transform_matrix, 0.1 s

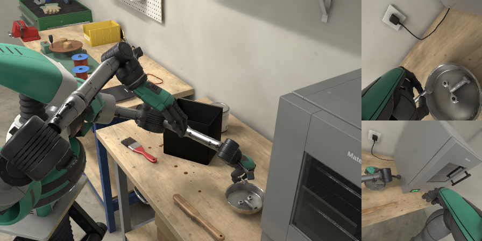R 362 47 456, 0 0 -100, 100 0 0, 96, tips 15 -12 123, 21 106 124, 4 106 125, -13 107 122, -28 104 102. L 575 315 91, -18 16 -97, -67 -74 0, 0, tips 18 -35 106, 19 -55 108, 6 -44 64, -10 -41 57, -21 -40 52. Camera 610 -804 1014, -19 83 -52, 97 23 0
right matrix: 0.000 1.000 -0.001 0.362 1.000 0.000 0.000 0.047 0.000 -0.001 -1.000 0.456; gripper: 0.096; thumb: 0.015 -0.012 0.123; index: 0.021 0.106 0.124; middle: 0.004 0.106 0.125; ring: -0.013 0.107 0.122; little: -0.028 0.104 0.102
left matrix: 0.721 -0.669 -0.182 0.575 -0.649 -0.744 0.162 0.315 -0.243 0.001 -0.970 0.091; gripper: 0.000; thumb: 0.018 -0.035 0.106; index: 0.019 -0.055 0.108; middle: 0.006 -0.044 0.064; ring: -0.010 -0.041 0.057; little: -0.021 -0.040 0.052

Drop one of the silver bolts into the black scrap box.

right matrix: 0.000 1.000 0.000 0.361 1.000 0.000 0.000 0.047 0.000 0.000 -1.000 0.457
left matrix: 0.722 -0.668 -0.180 0.574 -0.648 -0.744 0.161 0.317 -0.242 0.000 -0.970 0.097; thumb: 0.018 -0.039 0.104; index: 0.020 -0.050 0.105; middle: 0.006 -0.044 0.063; ring: -0.010 -0.042 0.056; little: -0.021 -0.040 0.051
